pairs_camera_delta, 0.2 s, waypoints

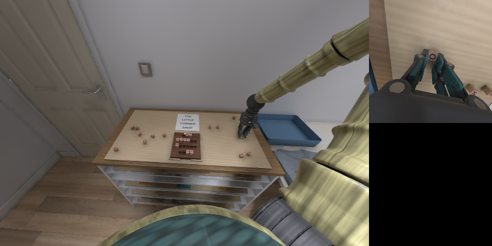R 373 66 795, -1 76 65, -98 -12 14, 19. Head -22 41. Camera 620, 0 -75 -66

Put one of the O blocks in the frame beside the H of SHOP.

position x=-4 y=-14 z=-14 rotation rx=+0.5 ry=-0.8 rz=-0.6 grip=-19 | head pan=+0.2 tilt=+0.0
